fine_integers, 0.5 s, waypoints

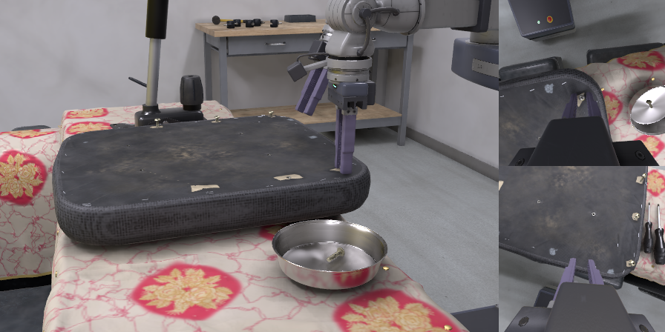R 596 -54 112, 46 10 -88, 21 -98 0, 22. L 638 228 84, 1 0 -100, 12 99 0, 18. Camera 1019 1029 378, -25 -91 -32, -96 27 -1
59603,-5428,11219,-29820,-3155,-7470,2237,63793,22777,8396,1919,31296,30,1768

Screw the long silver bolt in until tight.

59603,-5427,11222,-29820,-3155,-7468,2237,63827,22723,8398,14491,27856,105,968
